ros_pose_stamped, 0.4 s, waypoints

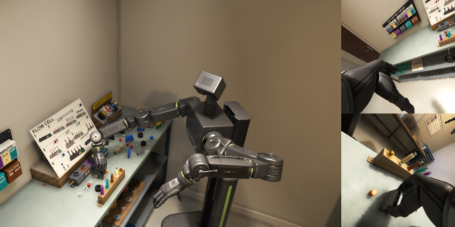R 623 -84 44, 18 8 -98, -43 90 0, 27, tips 12 12 105, 12 66 105, 6 37 62, -8 34 56, -18 33 50. L 362 466 350, 0 0 -100, -100 0 0, 81, tips 13 10 103, 18 -89 104, 3 -90 105, -11 -90 102, -24 -88 86. Base. Camera 589 1232 1193, -22 -84 -49, -97 21 8
right_pose: {position: {x: 0.6230, y: -0.0836, z: 0.0443}, orientation: {x: -0.220, y: 0.970, z: 0.021, w: 0.098}}
right_gripper: {position: 0.0272}
right_thumb: {thumb_x: 0.0124, thumb_y: 0.0117, thumb_z: 0.1047}
right_index: {index_x: 0.0122, index_y: 0.0659, index_z: 0.1055}
right_middle: {middle_x: 0.0056, middle_y: 0.0370, middle_z: 0.0619}
right_ring: {ring_x: -0.0079, ring_y: 0.0336, ring_z: 0.0556}
right_little: {little_x: -0.0180, little_y: 0.0332, little_z: 0.0496}
left_pose: {position: {x: 0.3624, y: 0.4664, z: 0.3502}, orientation: {x: 0.707, y: -0.707, z: 0.000, w: 0.001}}
left_gripper: {position: 0.0806}
left_thumb: {thumb_x: 0.0126, thumb_y: 0.0103, thumb_z: 0.1033}
left_index: {index_x: 0.0178, index_y: -0.0890, index_z: 0.1043}
left_middle: {middle_x: 0.0033, middle_y: -0.0895, middle_z: 0.1053}
left_ring: {ring_x: -0.0106, ring_y: -0.0901, ring_z: 0.1021}
left_little: {little_x: -0.0237, little_y: -0.0879, little_z: 0.0858}
base: {forward: 0.0000, left: 0.0000, turn_left: 0.000}

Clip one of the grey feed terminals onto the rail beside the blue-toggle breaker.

right_pose: {position: {x: 0.6230, y: -0.0834, z: 0.0443}, orientation: {x: -0.220, y: 0.970, z: 0.021, w: 0.098}}
right_gripper: {position: 0.0102}
right_thumb: {thumb_x: 0.0135, thumb_y: 0.0304, thumb_z: 0.1016}
right_index: {index_x: 0.0143, index_y: 0.0471, index_z: 0.1014}
right_middle: {middle_x: 0.0056, middle_y: 0.0370, middle_z: 0.0589}
right_ring: {ring_x: -0.0079, ring_y: 0.0336, ring_z: 0.0525}
right_little: {little_x: -0.0170, little_y: 0.0332, little_z: 0.0473}
left_pose: {position: {x: 0.3624, y: 0.4666, z: 0.3501}, orientation: {x: 0.707, y: -0.707, z: 0.000, w: 0.001}}
